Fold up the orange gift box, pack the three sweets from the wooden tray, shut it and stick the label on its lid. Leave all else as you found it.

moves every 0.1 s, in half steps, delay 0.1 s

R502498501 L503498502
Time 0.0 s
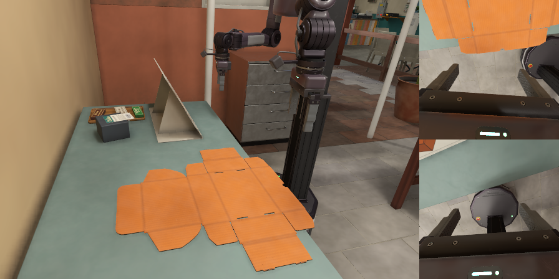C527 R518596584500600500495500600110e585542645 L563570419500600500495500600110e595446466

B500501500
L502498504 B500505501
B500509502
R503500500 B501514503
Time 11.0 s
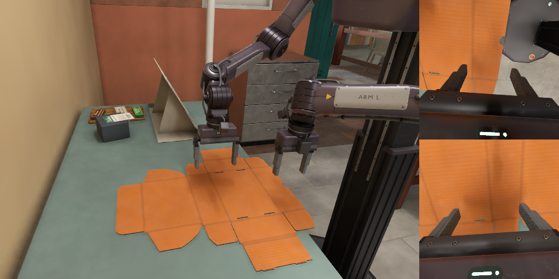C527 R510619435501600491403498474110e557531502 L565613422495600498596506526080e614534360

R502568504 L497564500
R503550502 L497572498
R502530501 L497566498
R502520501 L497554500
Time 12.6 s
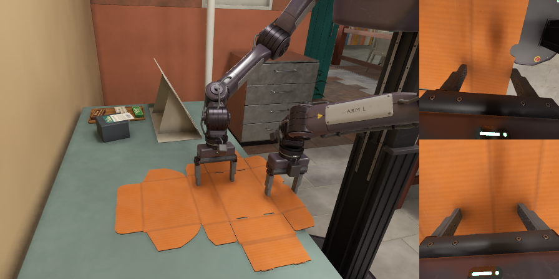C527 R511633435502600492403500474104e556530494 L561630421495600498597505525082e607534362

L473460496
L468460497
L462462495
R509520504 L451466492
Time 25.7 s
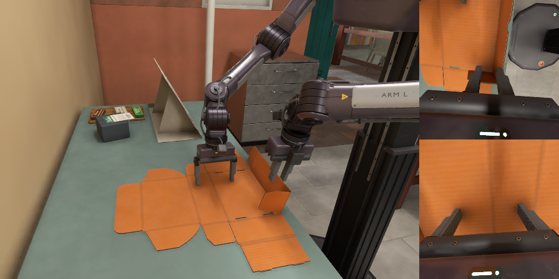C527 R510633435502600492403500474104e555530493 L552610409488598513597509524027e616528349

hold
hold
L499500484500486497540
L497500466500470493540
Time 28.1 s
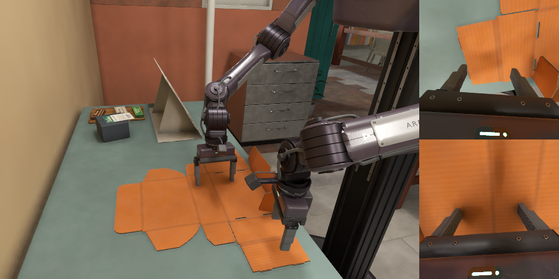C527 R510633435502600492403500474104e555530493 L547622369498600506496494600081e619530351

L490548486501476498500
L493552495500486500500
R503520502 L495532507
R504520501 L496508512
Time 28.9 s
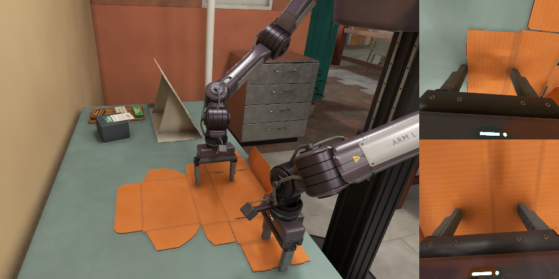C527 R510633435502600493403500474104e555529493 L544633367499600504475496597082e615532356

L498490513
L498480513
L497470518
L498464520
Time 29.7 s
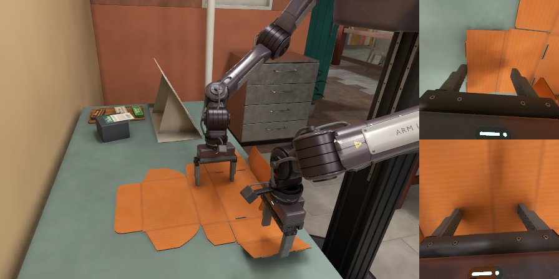C527 R510633435502600493403500474104e555530493 L544624369499600504475496597082e617532355

R503520502 L490474545
L489484546504502501470
R504520505 L490494549
L488502551
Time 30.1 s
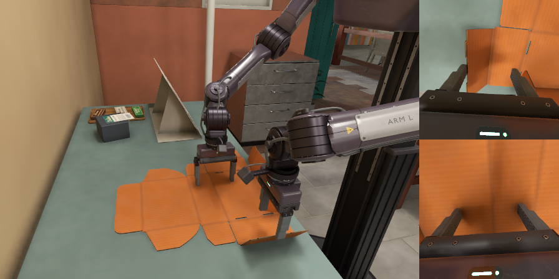C527 R510633435502600493403500474104e555529493 L542617375499600503475497597082e615533357

L491512540
L497520522
hold
hold
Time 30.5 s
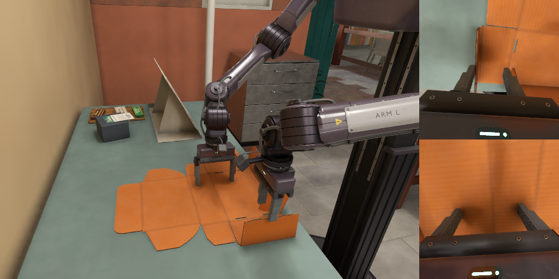C527 R510633435502600491403500474104e555529492 L540615382499600503475497597052e613534360

R504520505 L500522500506502502500
hold
hold
hold
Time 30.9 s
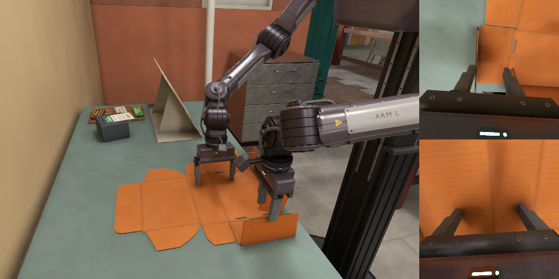C527 R510633435502600492403500474104e555530493 L541616382499600504475496597052e613534360

hold
L498504520502500501482
L492504531
L492476497
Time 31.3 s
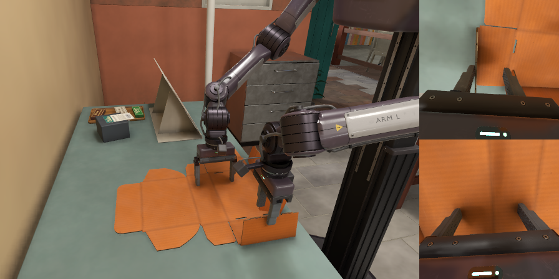C527 R510633435502600492403500474104e555530493 L540618383499600505476494597052e614534360

L486450458500500500528
L457462464
L427486489
L410498505
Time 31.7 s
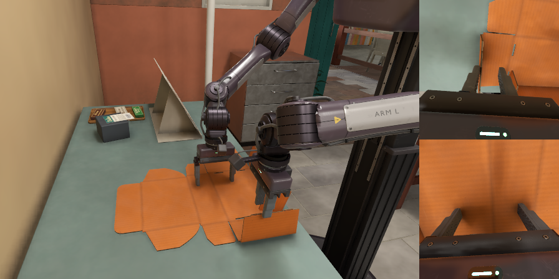C527 R510633435502600492403500474104e555530493 L536612379499600506476494597034e610533360

L413506509
L431528507
L450552504
L473570503
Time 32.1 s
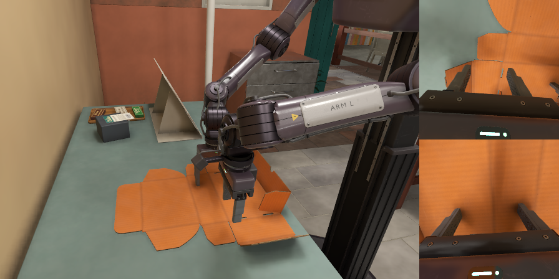C527 R510633435502600492403500474104e556530494 L517614380499600506476494597074e593529365

L489576502
L498568503
L500552507
L498528513
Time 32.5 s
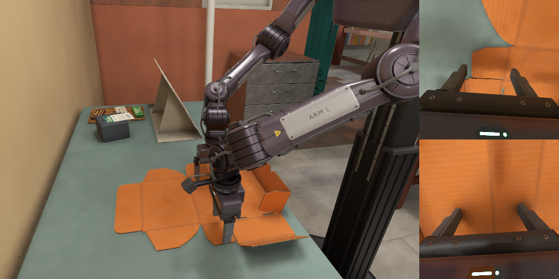C527 R510633435502600492403500474104e556530494 L513630380499600506476494597080e584527371

L497508518
hold
L499502512
L499492512
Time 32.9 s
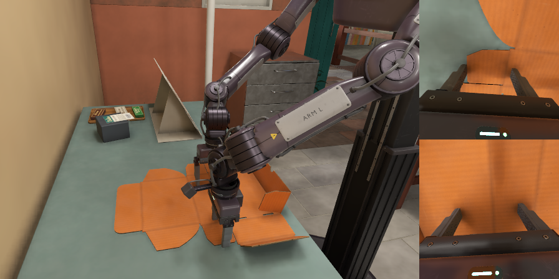C527 R510633435502600492403500474104e555530493 L513633382499600504475496597081e582526374

L498482513
L497472515
L497468518503502502500
L497466522
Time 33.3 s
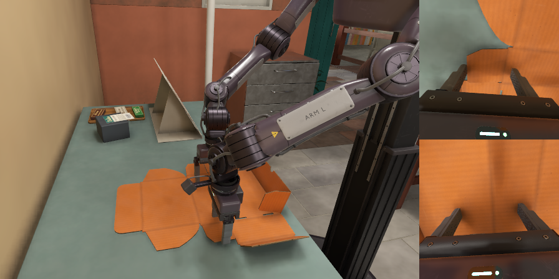C527 R510633435502600492403500474104e556530494 L513630382499600504475496597081e584527372

L493466527
L493468534
L490470537504500501485
L491476540506500502500
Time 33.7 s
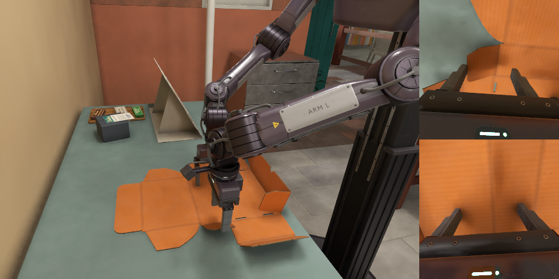C527 R510633435502600492403500474104e555530493 L512622385499600504476496597081e586528371

L491486540510502503468
L491496543512502504500
L491508547514502505460
L489522553517502504467
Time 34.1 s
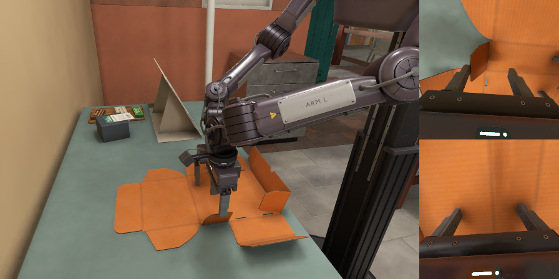C527 R510633435502600492403500474104e555529493 L511617390498600505475494597064e586528373

L491540547518502503500
L493552534515502503500
L495556524510500503500
L492550536509500504500
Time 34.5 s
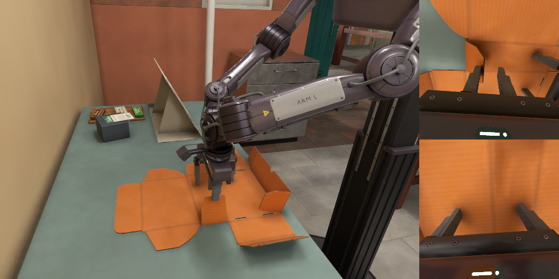C527 R510633435502600491403500474104e555530493 L508621401497599514476485596031e583528377

L494552533
L499536519
L500504503e488490503
L503468482e514504466
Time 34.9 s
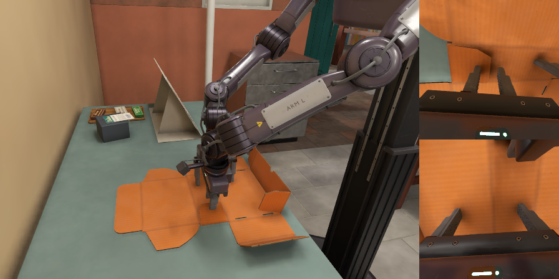C527 R510633435502600492403500474104e555530493 L507630407496598518476482595031e578525384

L510434463e537516441
L515418452
L513420455
L507452473
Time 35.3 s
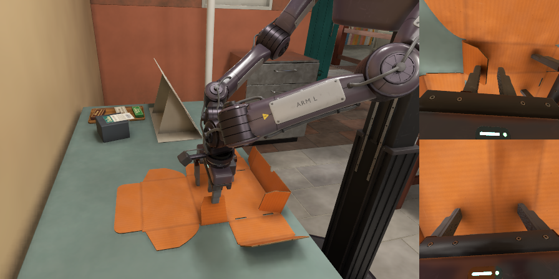C527 R510633435502600492403500474104e556530493 L509618400495598518476481595031e584528374

L504484491
hold
hold
L500500500
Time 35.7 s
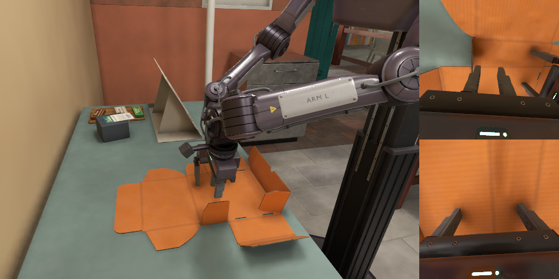C527 R510633435502600492403500474104e556530493 L510612397495598518476481595031e587528371

hold
hold
R504502505 L521494522490500497540
R504482508498500503460 L546490543479500495500
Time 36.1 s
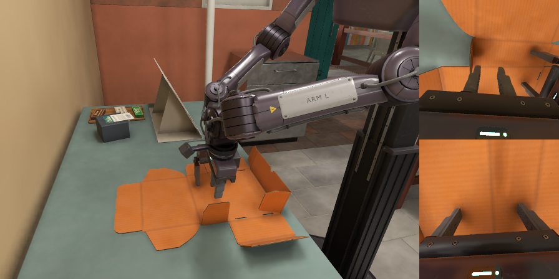C527 R510633435502600492403500474104e556530493 L510612397495598518476481595031e587528371

R504448525494502501460 L565496546481500496500
R509418546491502499460 L579504541487500498500
R515414558492502497500 L582510536490500497500
R526422560493502495500 L576516535492500497500
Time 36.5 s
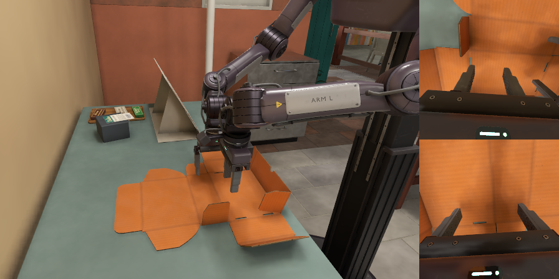C527 R511623440502599488403499475104e559532506 L522612405498600506476494597059e596534373

R548446556495500497469 L560538526492500497500
R570468553498500496500 L543560516
R584486550 L523574509498502499500
R592496546 L508576503
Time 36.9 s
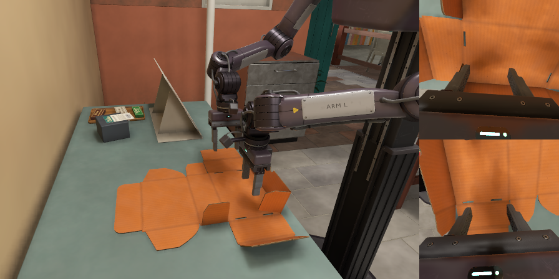C527 R521610453504599484403500476064e568534521 L536620412500600500476500597071e604537373

R595500546 L501556498
R593500545 L501534498
R593500545 L502522501
R595500543 L502520501
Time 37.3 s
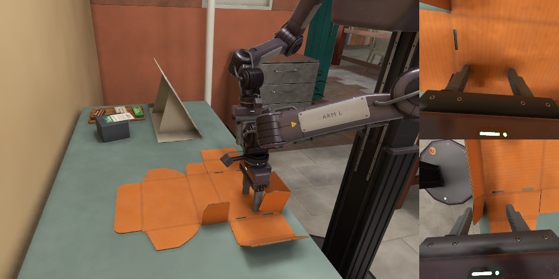C527 R541610463504599485403500476062e581533536 L536633412500600500476501597071e601536374

R592502543 L503522500
R583508539
R546534528
R511564515
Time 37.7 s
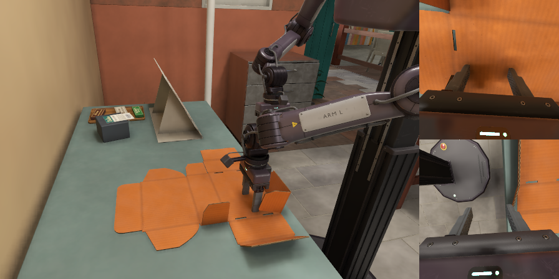C527 R562610472504599485403500476062e593524550 L536633412500600500477500597070e600536374

R496578509
R491574506
R472556505
R453538501
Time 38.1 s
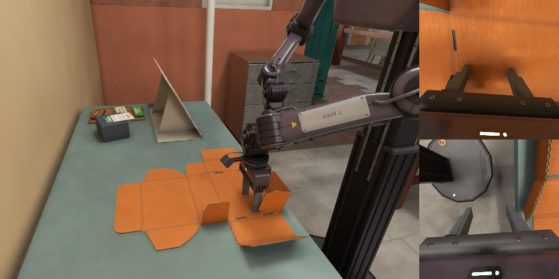C527 R563626475505599485403501476062e593526549 L536633412500600500477500597070e600536374

R444520497
R445508491
R449500486
R455500480
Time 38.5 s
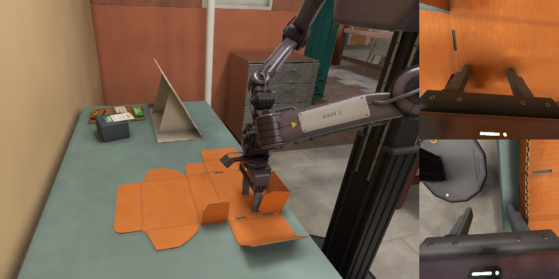C527 R552631475504599484403501476062e588529543 L536633412500600500477500597070e600536374

R461498472
R465498463
R472496450
R483492441e490520456
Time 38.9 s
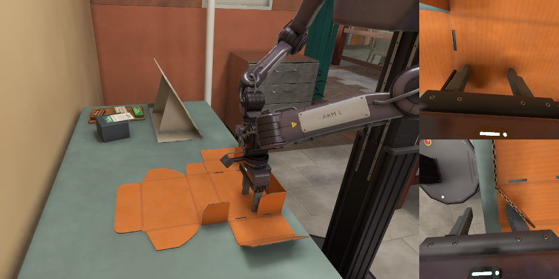C527 R543631469504599484403501476062e583533536 L536633412500600500477500597070e600536374

R497486432
R512482428
R526476435
R533474447499500502460
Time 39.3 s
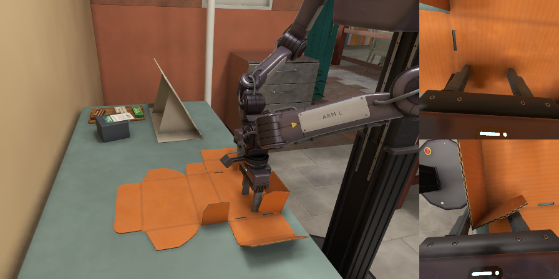C527 R542628454504599485403501476062e581537527 L536633412500600500477500597070e600536374

R519482470497500510460
R503492490496500517460
R496496499497500510500
R497500500499500504460
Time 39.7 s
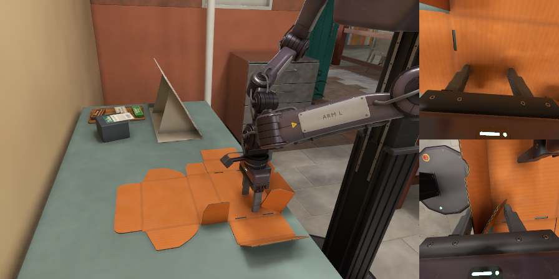C527 R547624447497599483403493476047e583537528 L536633412500600500477500597070e600536374

R497502500499500502468
hold
hold
R503502502501498498513
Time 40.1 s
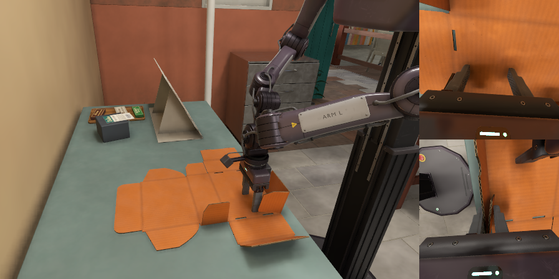C527 R546624447495598482403491477013e583536529 L536633412500600500477500597070e600536374

R500500500500500500500 L499500502
hold
hold
hold
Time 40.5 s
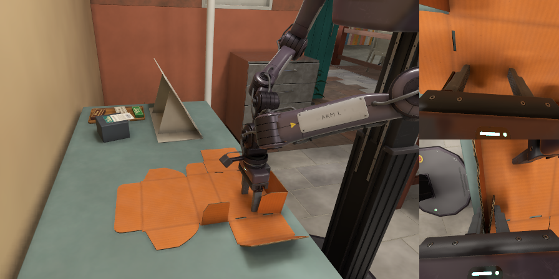C527 R545624447494598482403490478025e583536529 L536633412500600500477500597070e600536375

L504500498
L504502498
L503506500
L503512500
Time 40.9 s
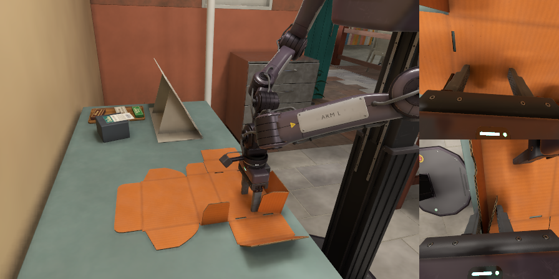C527 R545624447494598482403490477026e583536529 L536633412500600500477500597071e601536374

R500500500 L503516500
R496496499 L504520498
R486482502501498498500
R481462506
